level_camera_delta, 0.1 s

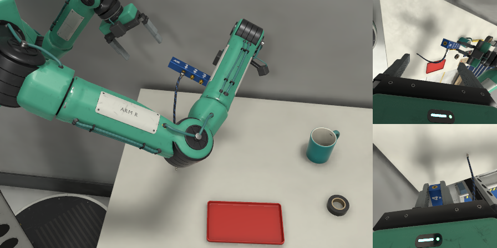R 81 980 975, -35 94 4, -31 -8 -95, 25. L -139 862 1015, 55 83 -13, 83 -55 -4, 110. Camera 1214, -1 77 64, 100 1 0

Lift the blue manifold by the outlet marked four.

R468485530501491505475 L500493500500501498500
